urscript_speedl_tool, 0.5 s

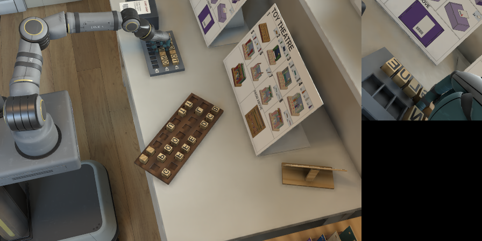R -33 1228 1114, 3 100 1, 97 -3 22, 16, tips 13 19 104, 13 56 105, 6 38 53. Base. Camera 1255, 3 84 54, 100 -3 0

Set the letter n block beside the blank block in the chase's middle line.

speedl(in_tool([-0.009, 0.000, -0.051, 0.00, 0.00, 0.00]), a=5)
rq_move(206)
set_thumb([-0.001, 0.004, 0.001])
set_index([0.000, 0.000, 0.000])
set_middle([0.000, -0.001, 0.003])
set_base([0.000, 0.000, 0.000])
